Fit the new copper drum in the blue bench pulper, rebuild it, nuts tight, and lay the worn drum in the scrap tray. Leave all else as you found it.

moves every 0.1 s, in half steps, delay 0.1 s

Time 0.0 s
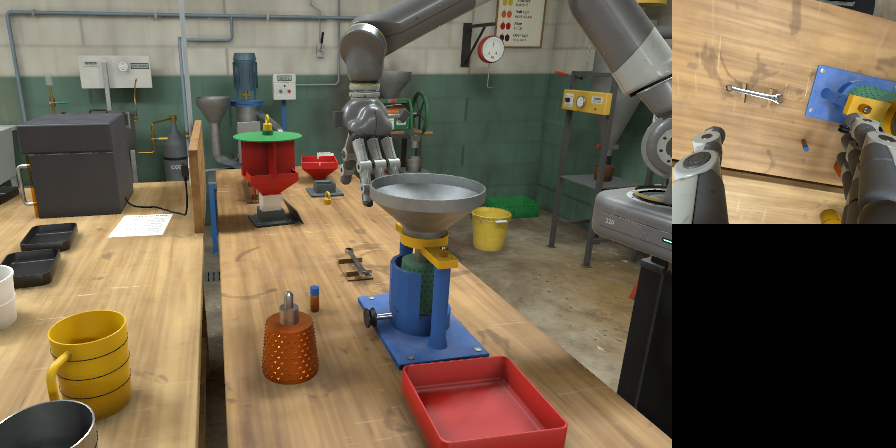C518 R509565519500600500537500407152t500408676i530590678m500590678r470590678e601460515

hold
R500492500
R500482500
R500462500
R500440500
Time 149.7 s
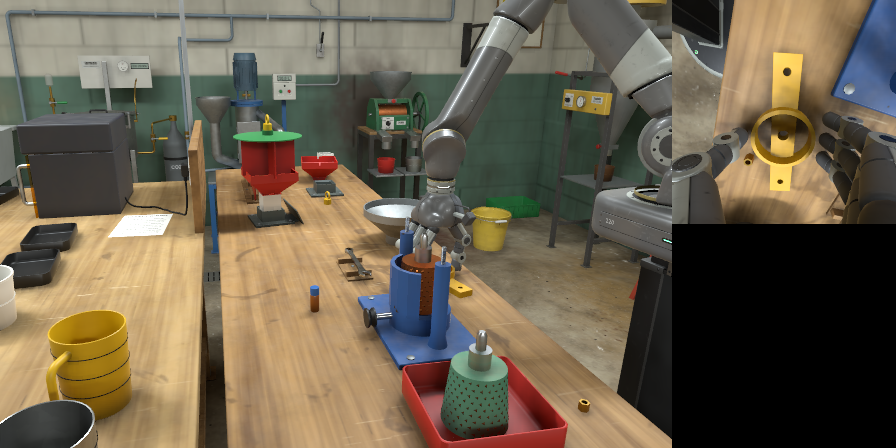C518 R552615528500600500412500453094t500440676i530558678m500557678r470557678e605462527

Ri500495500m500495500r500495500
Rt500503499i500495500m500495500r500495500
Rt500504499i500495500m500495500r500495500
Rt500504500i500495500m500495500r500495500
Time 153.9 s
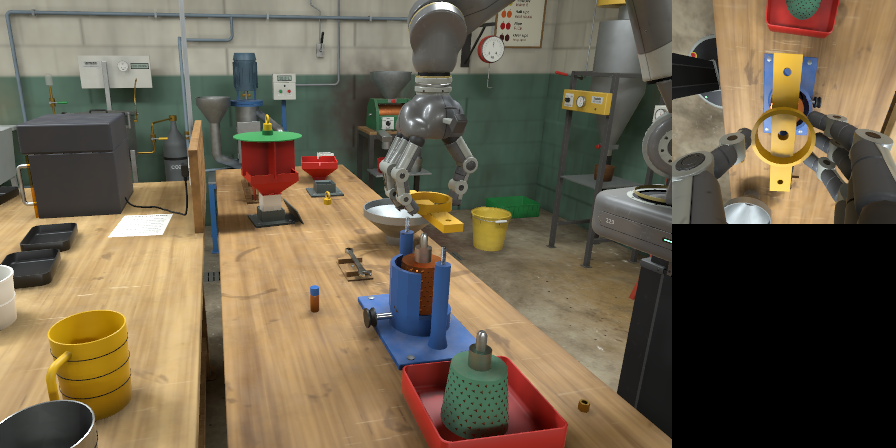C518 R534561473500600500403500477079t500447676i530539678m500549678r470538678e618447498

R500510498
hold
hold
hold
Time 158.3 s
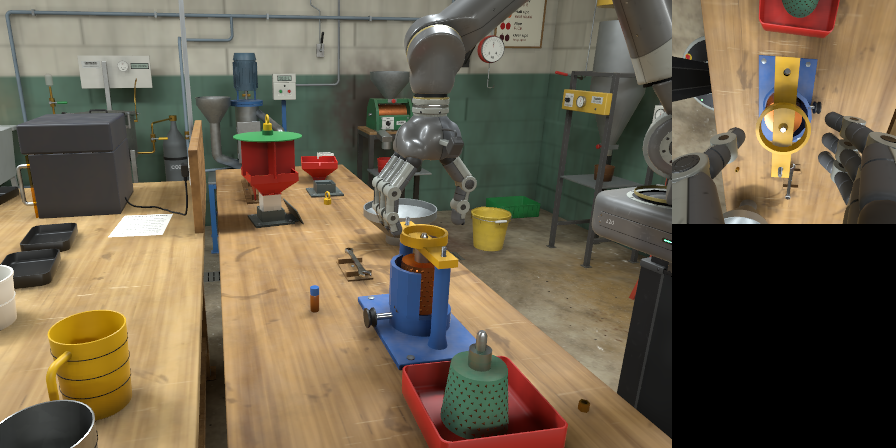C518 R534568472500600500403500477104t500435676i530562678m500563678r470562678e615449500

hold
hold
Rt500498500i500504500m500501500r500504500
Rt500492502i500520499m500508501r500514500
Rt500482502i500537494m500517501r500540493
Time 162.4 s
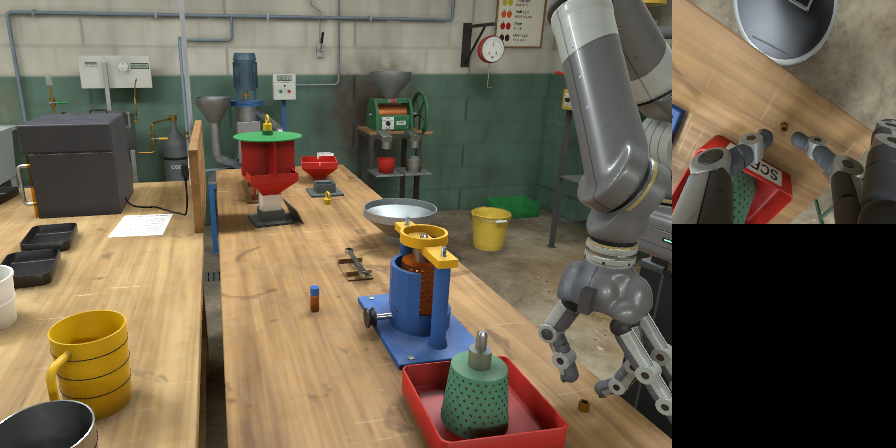C518 R584609412500600500569500427024t500473676i530620661m500520677r470620661e587465476

Rt500502500i500505496r500505496
R500504500500502500500
R502512500500506500500
R502520498500506500500
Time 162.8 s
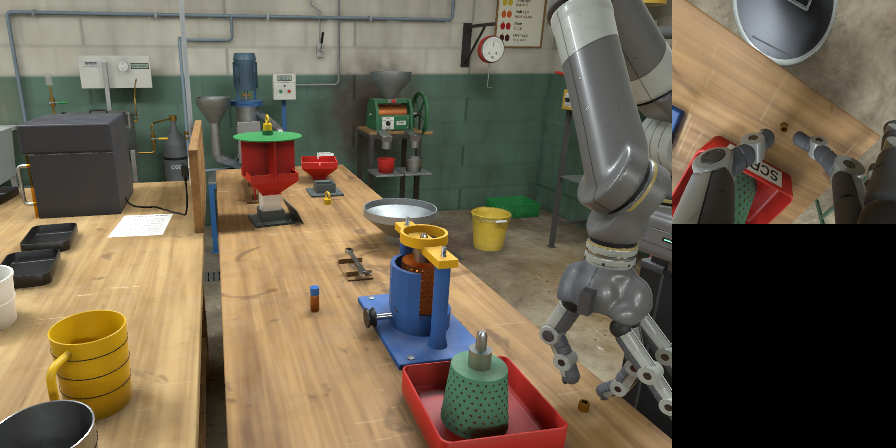C518 R584610412500600500568500426024t500475676i530625657m500522678r470624657e587465475

R502530498500504500500
R500530500
R500524500
R500514500
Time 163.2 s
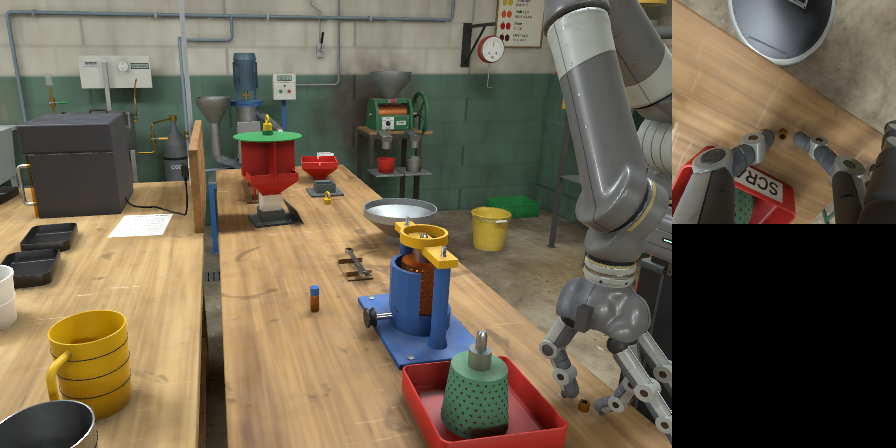C518 R585616411500600500566500425024t500475676i530625657m500522678r470625657e585468472

hold
hold
hold
Rt500505500m500495500
hold
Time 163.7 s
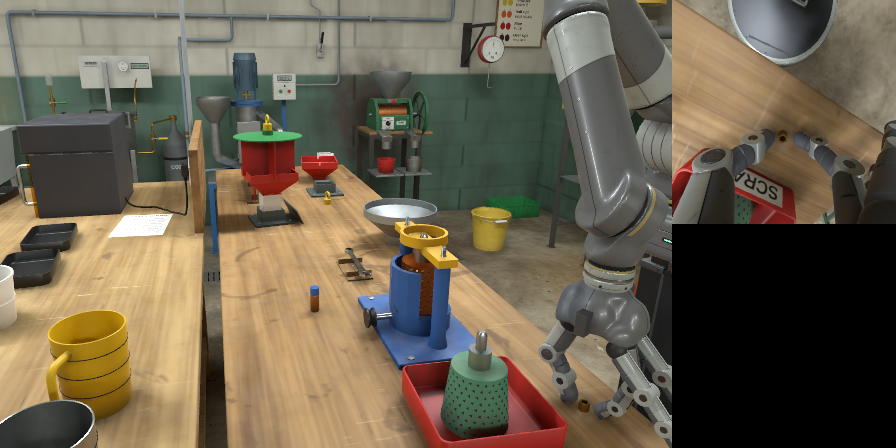C518 R585617411500600500566500425024t500475676i530625657m500522678r470625657e584469470

Rt500505500m500494500
Rt500505500m500494500
Rt500505500m500494500
Rt500505500m500494500
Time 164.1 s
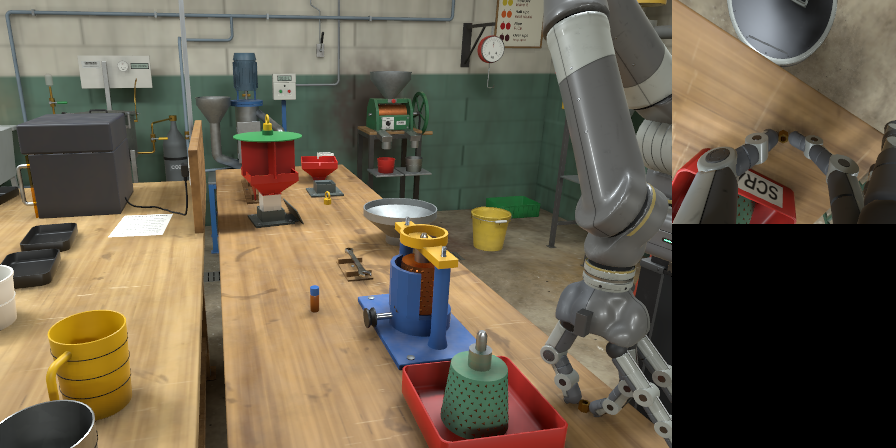C518 R585617411500600500566500425011t500481676i530625657m500515679r470625657e584469470

Rt500502499m500496498
Rt500506497i500496504m500490495r500497502
Rt500510495i500493506m500484492r500493506
Rt500511495i500493506m500483492r500493506
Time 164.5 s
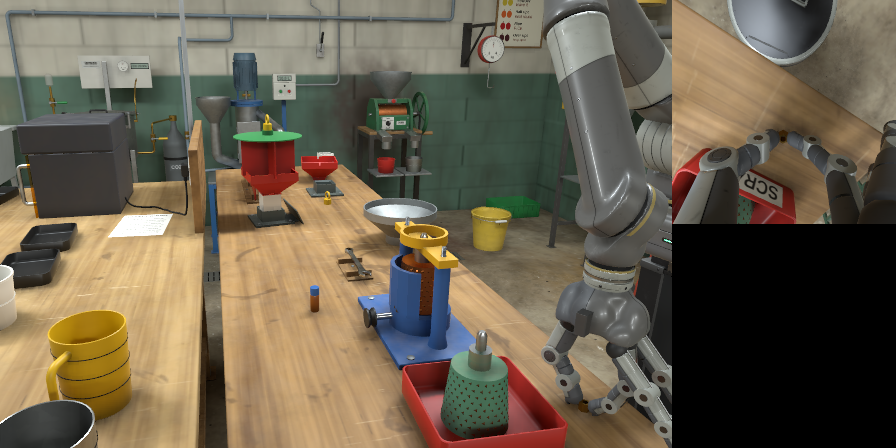C518 R585617411500600500566500425008t500482676i530622660m500513678r470622660e584469470

Ri500492506r500492506
Ri500492506r500492506
Ri500492506r500492506
Ri500492505r500492505
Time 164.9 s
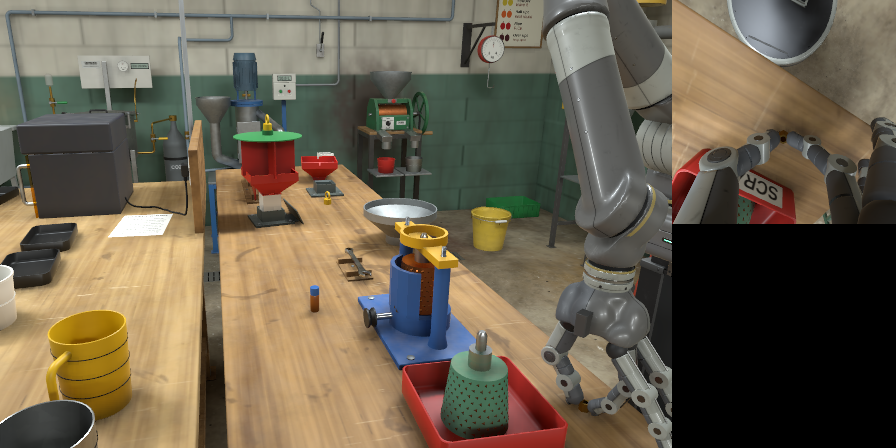C518 R585617411500600500566500425007t500483675i530612667m500513678r470612667e584469470

Ri500492505r500492505
R500494500i500493504r500493504
R500486500i500493504r500492504
R498470502e511486523
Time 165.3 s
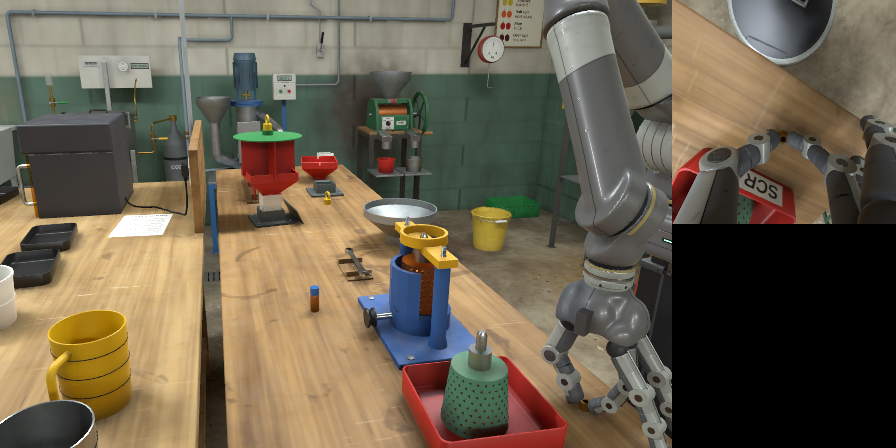C518 R585616411500600500566500425007t500483675i530603673m500513678r470603673e584468471

R496450504i500495502r500494503e520476536
R485440514500494500500i500496502r500494502
R469440528500482500500
R451440544500474500500i500496502
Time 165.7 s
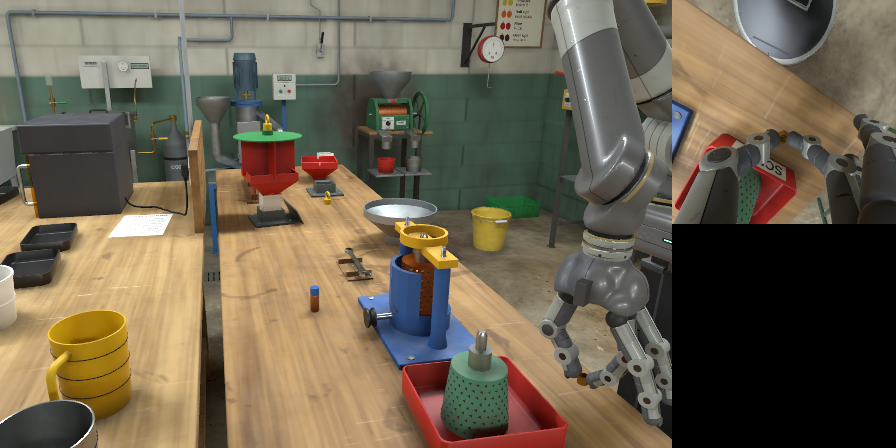C518 R583605413499600500569500427007t500483675i530598675m500513678r470596676e588463478

R438438555500468500500
R434434560502466500500
R432434560502464500500
R432436558502464498500e524496570
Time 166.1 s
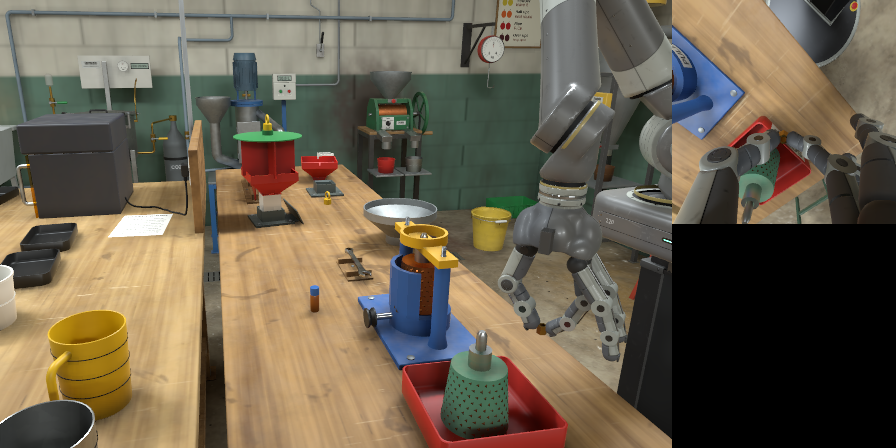C518 R569591425499600500584500446007t500483675i530595676m500513678r470594676e595458494

R432436560500464498500e521500564
R430434560500464500500e524498556
R432434560502466502500e521498548
R434436558502466500500e517502540
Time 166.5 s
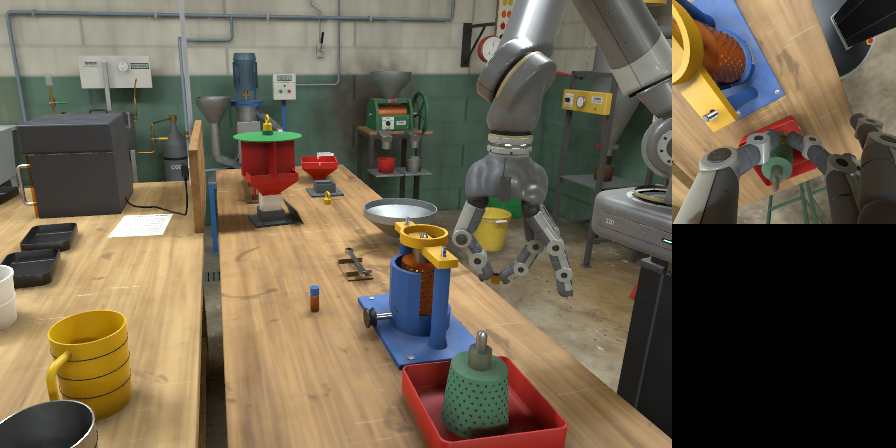C518 R553575440500600499597500474007t500483675i530595677m500513678r470594676e602457511

R436440555502468500500e512504533
R445452548500472500500
R460470537500478500500
R472492523502486502500
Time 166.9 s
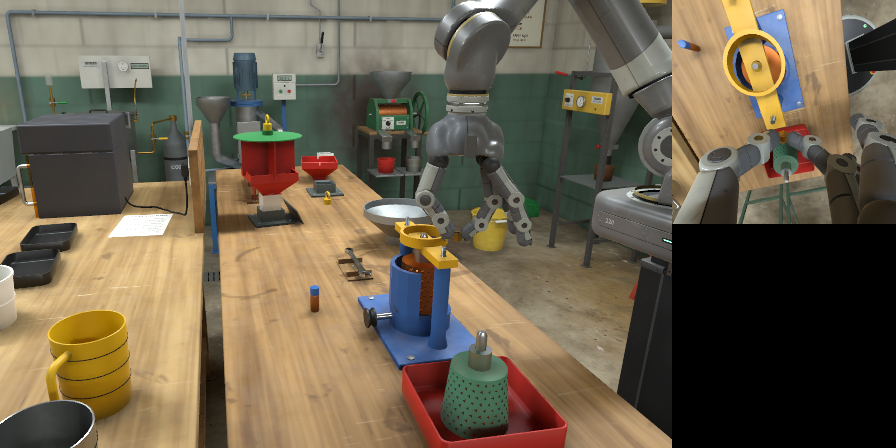C518 R541564450500600499600500495007t500483675i530595677m500513678r470594676e604458517

R485512512502494502500
R494518503
hold
hold
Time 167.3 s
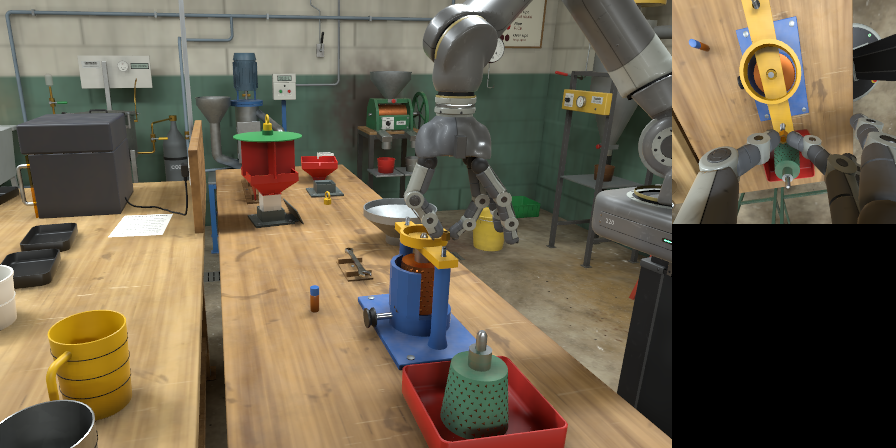C518 R539567451500600500600500498007t500483675i530595677m500513678r470594676e603460518

hold
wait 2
R500506500
R500510500
R498512500
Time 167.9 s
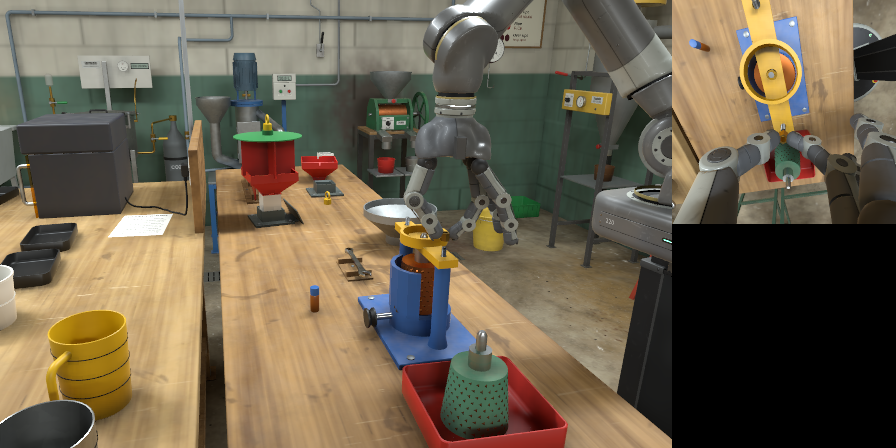C518 R539567451500600500600500498007t500483675i530595677m500513678r470594676e602460518

R498512500
R500510500
R500508500
R500506500
